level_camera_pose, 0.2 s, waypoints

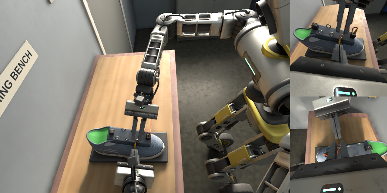R -106 584 283, -25 62 -74, -95 -32 5, 12. L -118 613 233, -12 49 86, 94 33 -5, 2. Base. Camera 740, -10 78 61, 99 13 0
R473646321475562426405468505012 L470653308488549586594533495002 B500500500

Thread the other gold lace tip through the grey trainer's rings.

R472647317475563427405468505012 L470651306484560578594533494000
